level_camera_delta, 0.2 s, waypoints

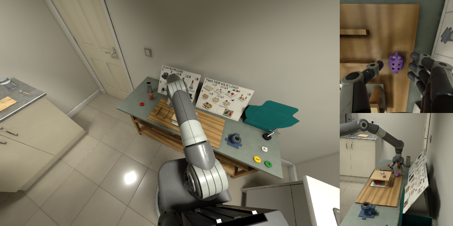R 20 855 786, 0 100 0, 47 0 88, 67, tips 0 -47 176, 30 44 178, 0 44 178, -30 44 178. Base. Camera 906, 0 80 61, 100 0 0

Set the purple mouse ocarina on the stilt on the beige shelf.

R500515500500500500495t500503500i500498500m500498500r500498500 B500500500
